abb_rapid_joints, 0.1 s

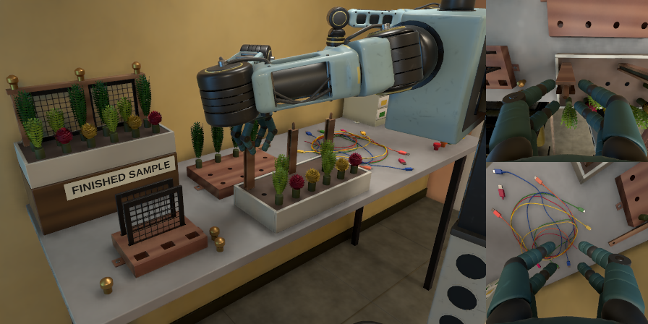R joints 97 61 -93 100 94 -92 -11, 483 -289 254, 0 0 -100, 64 77 0, 32, tips 19 -24 131, 19 24 131, -19 24 131, -19 -24 131. L joints 73 56 -78 119 -99 92 -38, 410 194 187, 0 0 -100, -17 -99 0, 32, tips 19 23 131, 19 -24 131, -19 -19 130, -19 19 130. Torso joints 757. Base. Camera -190 871 552, 63 -66 -41, -73 -69 0
T_ROB_R: MoveAbsJ [96.9,60.6,-93.3,100.4,93.8,-91.9,-10.6], vmax, fine, tool0;
T_ROB_R: g_MoveTo 32.0;
T_ROB_R: Set_thumb [18.6,-24.0,130.9];
T_ROB_R: Set_index [18.6,24.2,131.0];
T_ROB_R: Set_middle [-18.6,24.3,130.9];
T_ROB_R: Set_ring [-18.6,-24.1,131.0];
T_ROB_L: MoveAbsJ [73.3,56.3,-78.5,119.4,-99.4,92.5,-37.7], vmax, fine, tool0;
T_ROB_L: g_MoveTo 31.7;
T_ROB_L: Set_thumb [18.6,23.5,131.1];
T_ROB_L: Set_index [18.6,-24.4,131.0];
T_ROB_L: Set_middle [-18.6,-19.2,129.8];
T_ROB_L: Set_ring [-18.6,19.2,129.7];
Set_torso [756.8];
Set_base [0.0,0.0,0.0];

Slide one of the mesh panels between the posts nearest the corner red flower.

T_ROB_R: g_MoveTo 32.1;
T_ROB_R: Set_thumb [18.6,-23.9,130.8];
T_ROB_R: Set_index [18.6,23.6,131.1];
T_ROB_R: Set_middle [-18.6,23.9,130.9];
T_ROB_R: Set_ring [-18.6,-23.5,130.9];
T_ROB_L: MoveAbsJ [74.5,56.4,-77.5,119.8,-98.0,93.9,-37.5], vmax, fine, tool0;
T_ROB_L: g_MoveTo 30.2;
T_ROB_L: Set_thumb [18.6,23.7,131.0];
T_ROB_L: Set_index [18.6,-23.2,131.0];
T_ROB_L: Set_middle [-18.6,-22.0,130.6];
T_ROB_L: Set_ring [-18.6,22.1,130.5];
Set_base [0.0,0.1,0.0];
